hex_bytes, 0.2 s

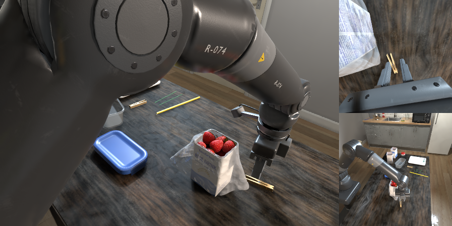R 235 444 395, 0 100 0, 54 0 84, 27. Camera 483, 1 57 82, 100 -2 0

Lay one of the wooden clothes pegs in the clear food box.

7FD7888047F580877AC24
